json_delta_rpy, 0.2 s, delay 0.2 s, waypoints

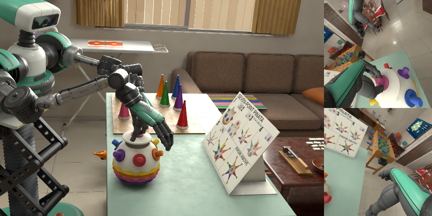R 704 -332 273, 1 0 -100, 100 3 1, 96, tips 15 -12 123, 21 106 124, 4 106 125, -13 107 122, -28 104 102. L 599 -143 208, -1 -1 -100, -71 71 0, 14, tips 15 -30 124, 23 -60 125, 7 -58 125, -10 -43 56, -22 -42 51. Base. Camera 977 -1318 801, -22 90 -37, 96 27 7

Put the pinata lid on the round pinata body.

{"right": {"position": {"x": -0.4, "y": 0.1, "z": 0.2}, "thumb": {"thumb_x": -0.1, "thumb_y": 0.1, "thumb_z": 0.0}, "index": {"index_x": 0.1, "index_y": -0.1, "index_z": 0.0}, "middle": {"middle_x": 0.0, "middle_y": -0.1, "middle_z": 0.0}, "ring": {"ring_x": 0.0, "ring_y": -0.1, "ring_z": 0.0}, "little": {"little_x": 0.0, "little_y": -0.1, "little_z": 0.1}}, "left": {"position": {"x": 1.0, "y": 1.1, "z": -2.9}, "rotation": {"roll": 0.0, "pitch": -0.4, "yaw": 0.6}, "grip": 0.00, "thumb": {"thumb_x": 1.0, "thumb_y": -13.0, "thumb_z": -3.0}, "index": {"index_x": -1.0, "index_y": 8.0, "index_z": -2.0}, "middle": {"middle_x": -1.0, "middle_y": 5.0, "middle_z": -2.0}, "ring": {"ring_x": -0.1, "ring_y": 0.1, "ring_z": -0.3}, "little": {"little_x": 0.5, "little_y": 0.4, "little_z": 0.4}}, "base": {"forward": 0.3, "left": 0.1, "turn_left": 0.0}}
